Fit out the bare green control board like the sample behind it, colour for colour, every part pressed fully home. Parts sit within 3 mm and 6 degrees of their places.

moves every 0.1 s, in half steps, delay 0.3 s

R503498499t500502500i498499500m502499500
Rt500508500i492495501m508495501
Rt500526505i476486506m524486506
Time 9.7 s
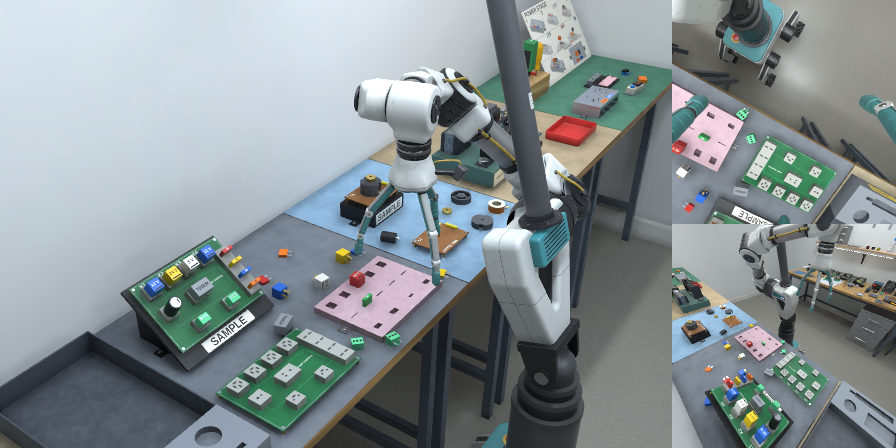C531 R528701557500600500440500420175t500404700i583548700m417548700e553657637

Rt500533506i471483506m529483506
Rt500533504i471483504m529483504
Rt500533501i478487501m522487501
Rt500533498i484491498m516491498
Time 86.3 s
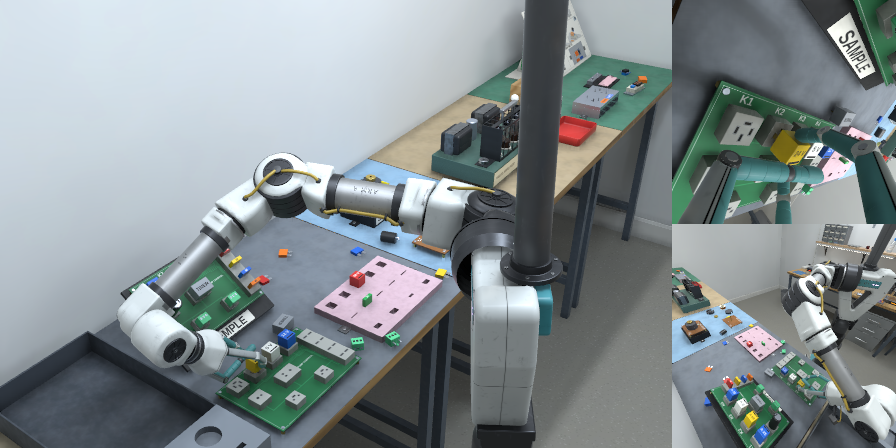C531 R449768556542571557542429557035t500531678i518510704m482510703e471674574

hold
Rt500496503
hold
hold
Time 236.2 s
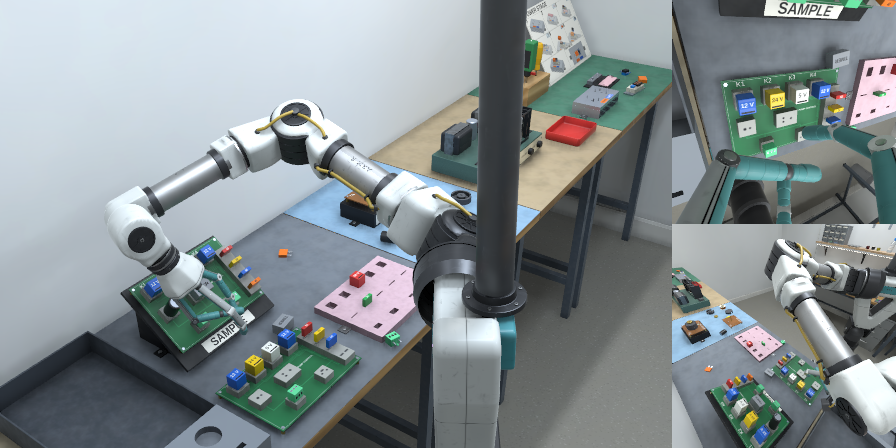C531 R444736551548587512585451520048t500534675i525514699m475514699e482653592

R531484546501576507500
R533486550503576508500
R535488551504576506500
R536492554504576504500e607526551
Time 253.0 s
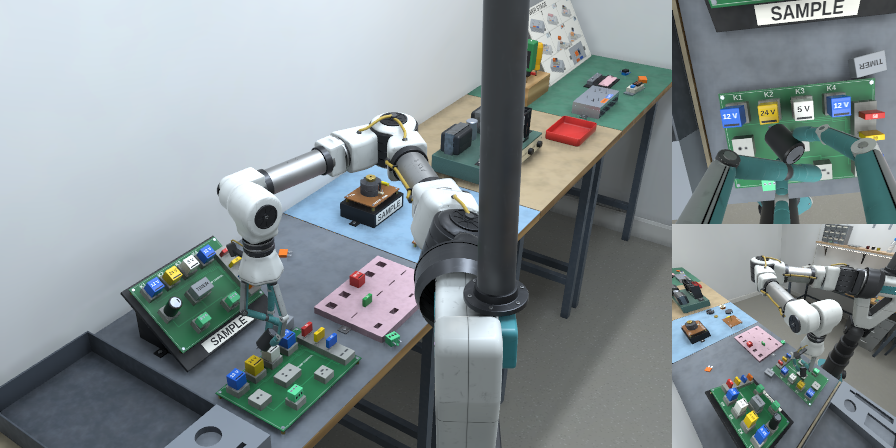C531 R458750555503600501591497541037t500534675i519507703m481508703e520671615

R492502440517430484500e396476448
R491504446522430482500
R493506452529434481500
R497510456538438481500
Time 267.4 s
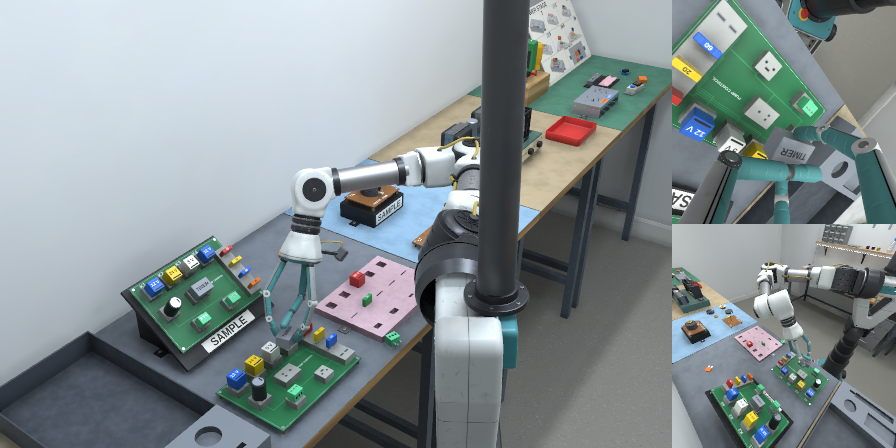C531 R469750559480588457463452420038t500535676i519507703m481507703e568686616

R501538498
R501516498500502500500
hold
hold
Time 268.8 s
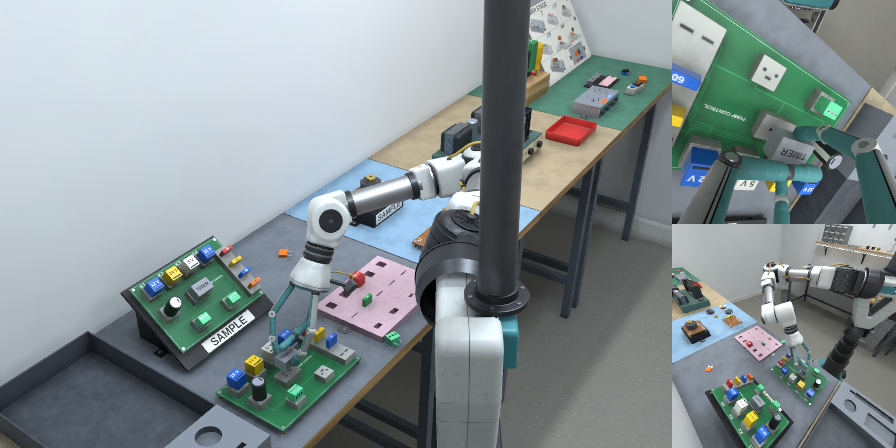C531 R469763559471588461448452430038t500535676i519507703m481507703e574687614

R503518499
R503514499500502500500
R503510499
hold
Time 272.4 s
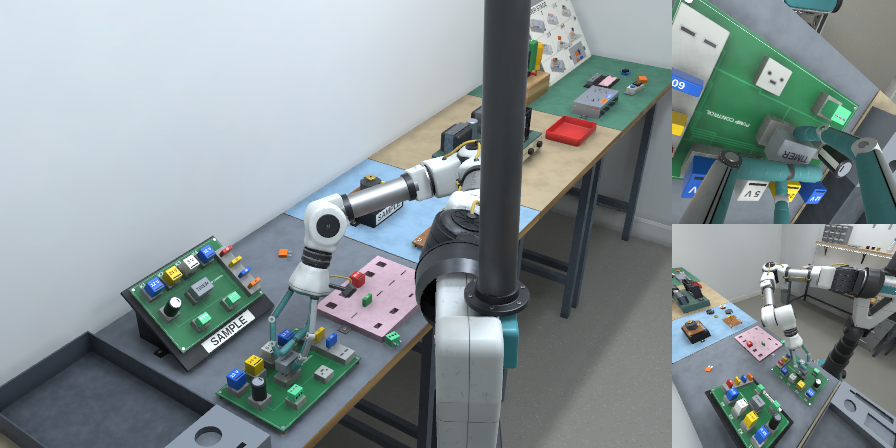C531 R469767559474589462446454430038t500535676i519507703m481508703e571687615

R503504499
R503504499
hold
hold
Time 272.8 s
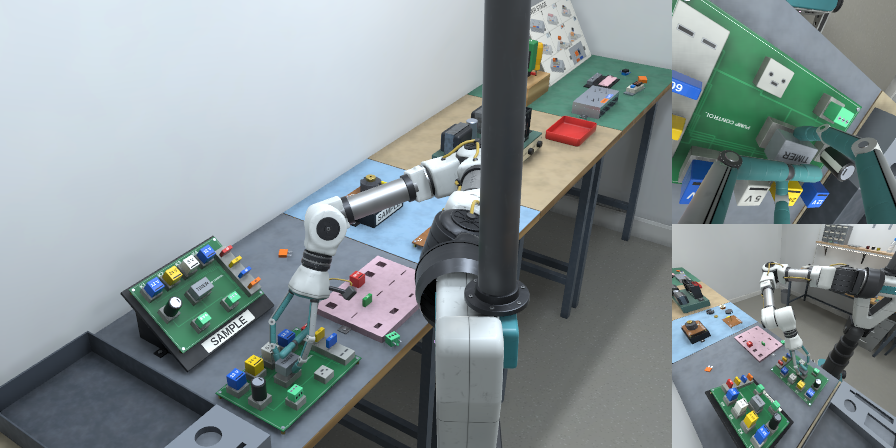C531 R469768559474589462446454430038t500535676i519508703m481508703e571686615

R501492498
R501482498
R501476498
R504474497
R504480497
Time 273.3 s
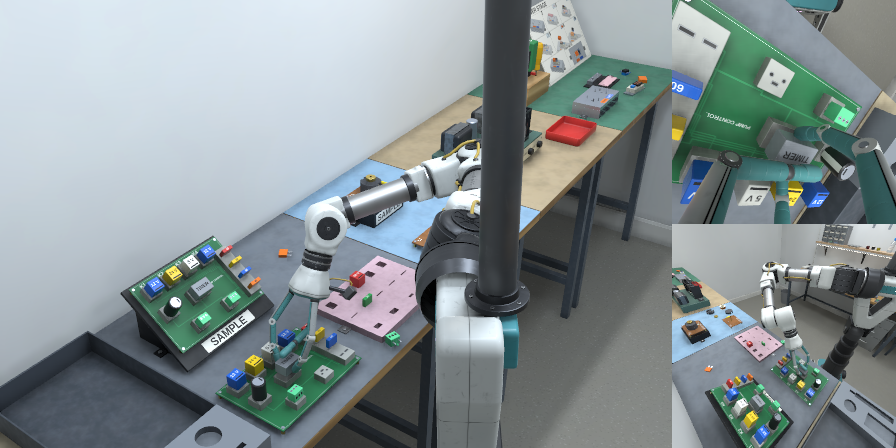C531 R469767559474589462446454430038t500535676i519507703m481508703e571686615

R501488498
hold
hold
hold
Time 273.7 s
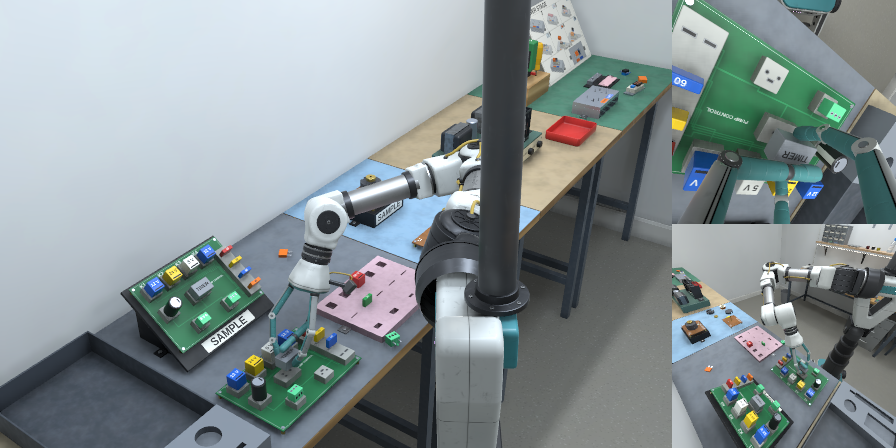C531 R470764559474589462446454430038t500535676i519507703m481508703e572686615

R502506496502500501500
R500514496
R501522494501500503500
R500522496e501504498
R501520498e504510497
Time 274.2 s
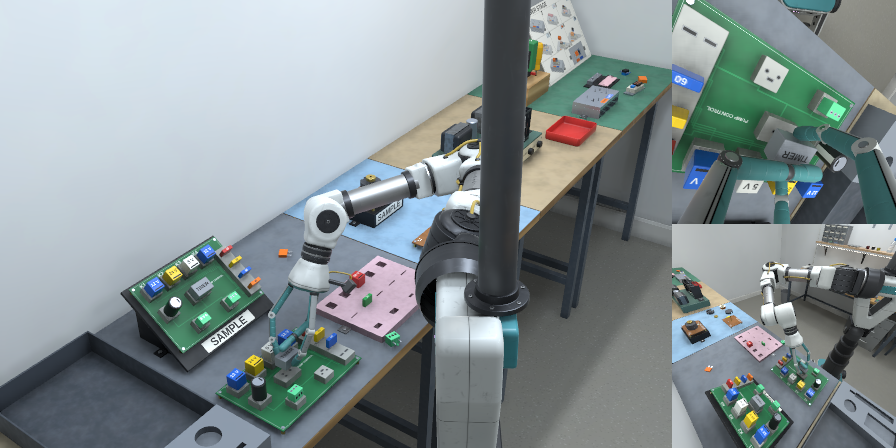C531 R469765559473589463446454429038t500535676i519507703m481508703e571686615

R501516498e501508498
hold
hold
hold
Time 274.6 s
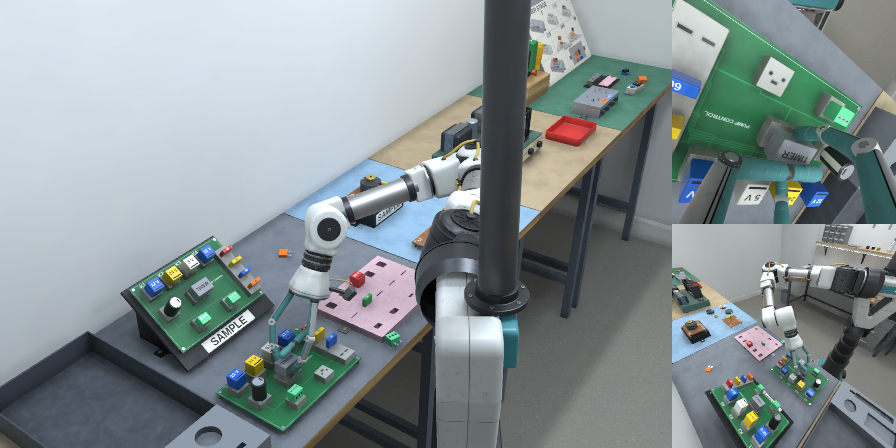C531 R469768559473589462447454429038t500535676i519507703m481508703e571686615

hold
hold
hold
Rt500486510
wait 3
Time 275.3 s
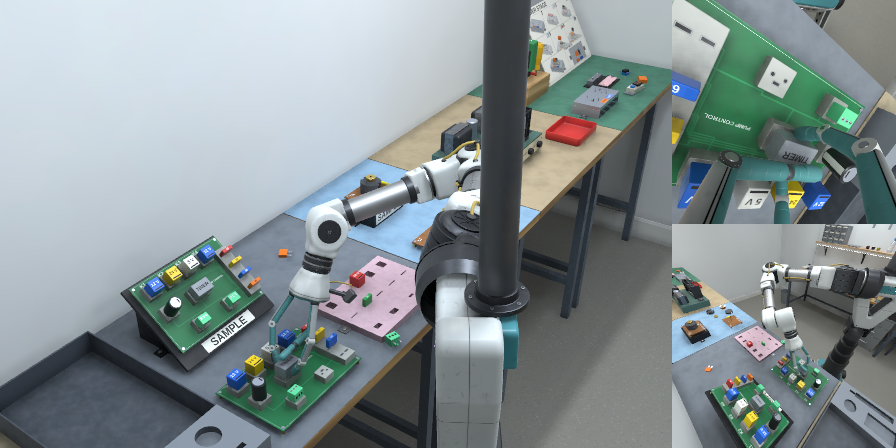C531 R469769559472588462447453430038t500535676i519508703m481508703e571687615

hold
Rt500497502
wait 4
R501506498502500501500
R502510496
R504514497t500499501e497490501
R503518499t500498501
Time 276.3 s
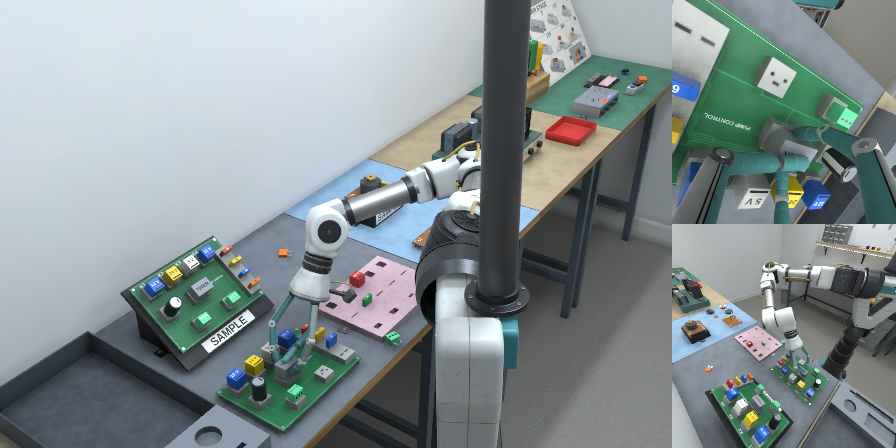C531 R469769559472588462447453430029t500522685i519507703m481508703e571687615

R503522499t500496503
R501526498t500492505
R501528498t500488508i487496497
R501528498t500485510
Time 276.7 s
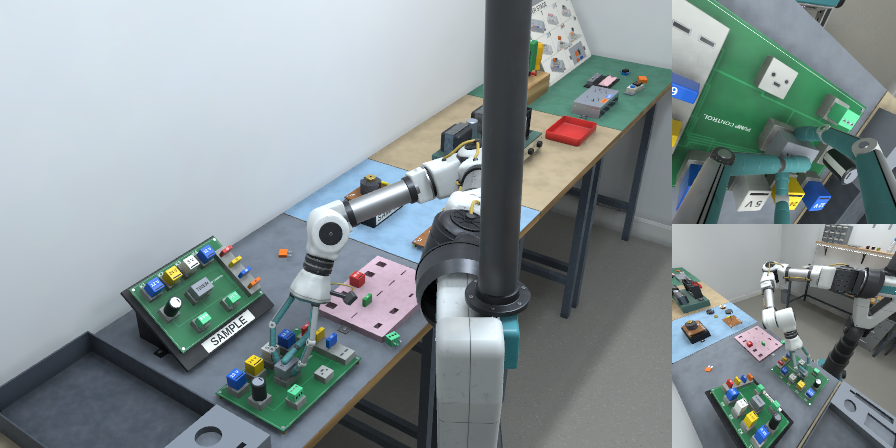C531 R469770559471588462447453429031t500525683i519508703m481508703e571686615

R501532498t500483510i487497497
Rt500495503
R502528496t500491506
R502516496t500486509
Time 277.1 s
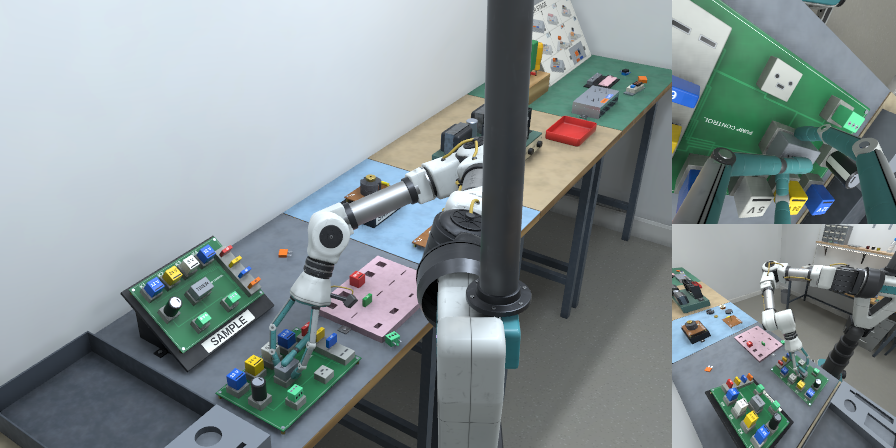C531 R469772559471588462448452430032t500526682i520508703m482509703e571685615

R502504496t500483510
R502492496t500482511
R504484497t500482510
R505484498t500483510i487498497m513499497
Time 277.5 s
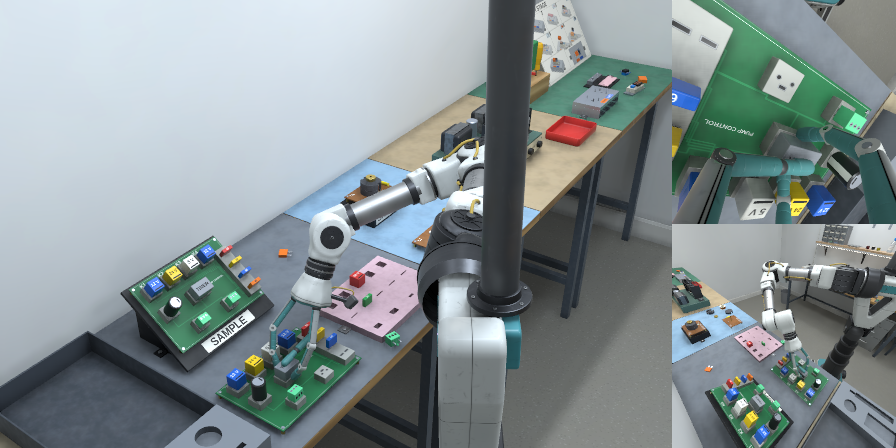C531 R469772559470588462447452430034t500527681i520510703m481510702e571685615

R504490500
hold
hold
Rt500516489i508504500m492504500
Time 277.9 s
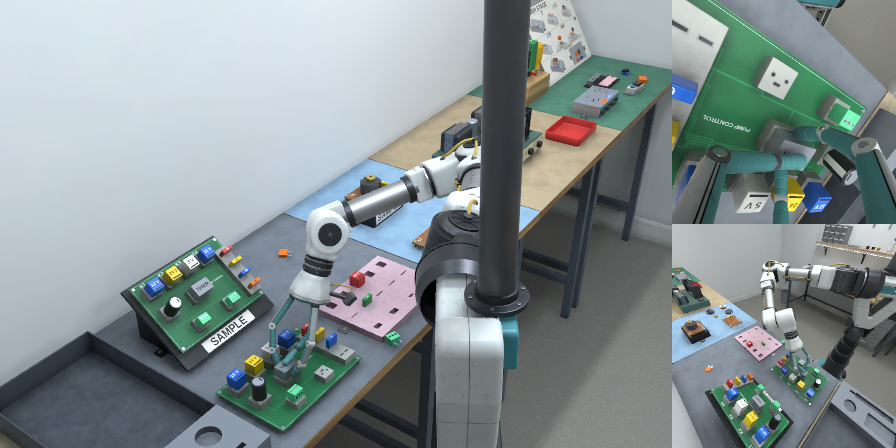C531 R469770558472588463447453429027t500518686i519507703m481507703e571685615

Rt500517488i512507500m488507500
Ri512506500m488506500
Ri504504499m496504499
Ri497501498m503501498
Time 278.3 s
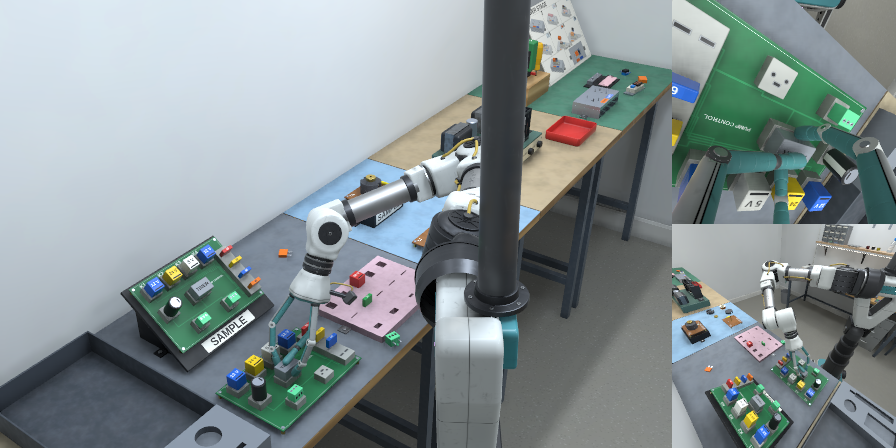C531 R469770559472588463447453429044t500530678i525511703m475511703e571685615

Ri495500498m505500498
Ri496500498m504500498
hold
hold
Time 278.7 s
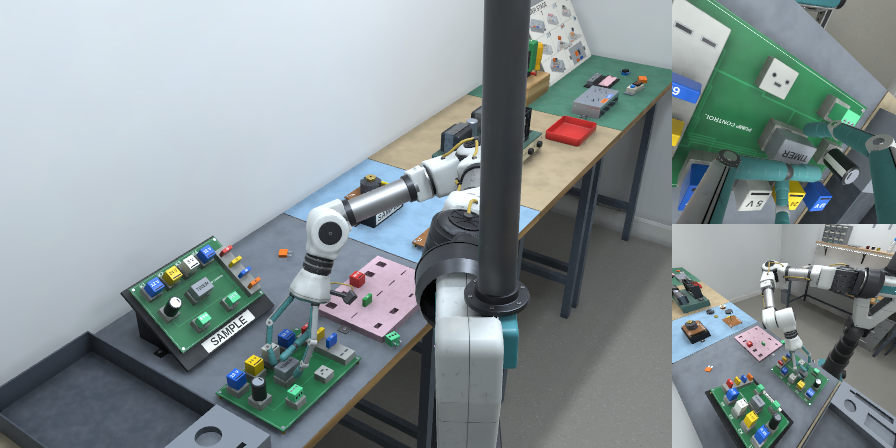C531 R469770559472589463447453429050t500534675i527514701m473514701e571685615

R501472498504504497500
R500444500508508493500
R498428513516522486500
R496432531521536479500
R493450564521548479500
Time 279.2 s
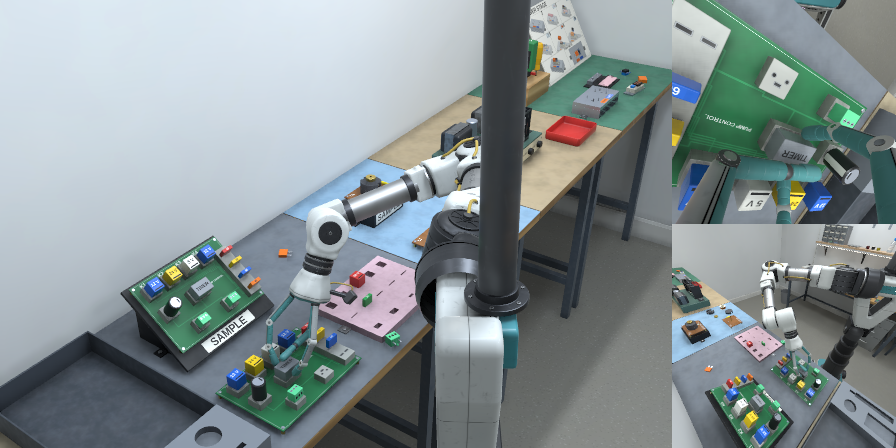C531 R469769559472589463446454429048t500534675i525514700m475514700e571685615

R492468588517550484500
R493484608511548487500e518508495
R494494615506544492500e521514493
R491496621504540493500
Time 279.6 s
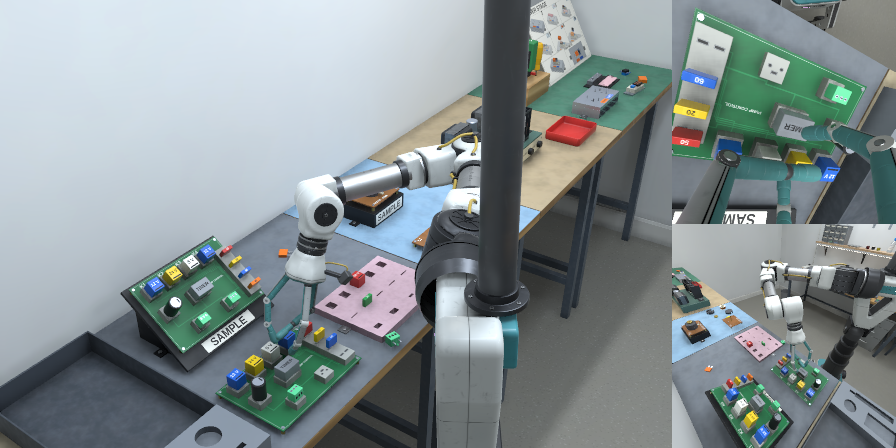C531 R469758565476595478430468437048t500534675i525514700m475514700e567683616

R491498621503536495500
R492498623502532496500
R492500623504530497500
R490500623504526496500e493502501
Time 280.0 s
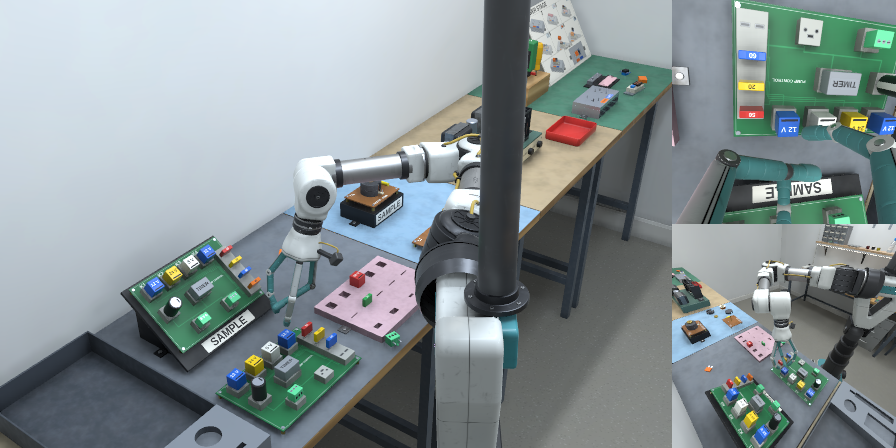C531 R467757586478597489413475458048t500534675i525514700m475514700e570684615

R490500623503526495500
R490500624503524495500
R491502625504522493500
R490504624504520493500
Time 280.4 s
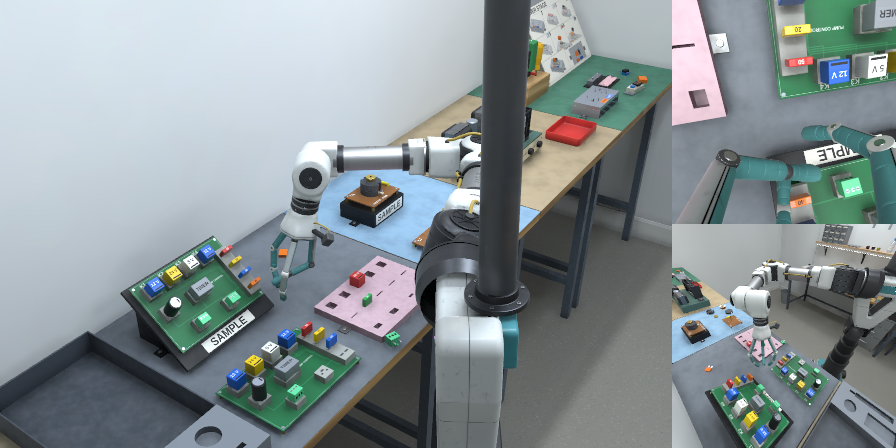C531 R466757609479598494406478475048t500534675i525514700m475514700e570684615

R488506623503520490500
R488508623503518490500
R490510623504518488500
R490514623503516486500
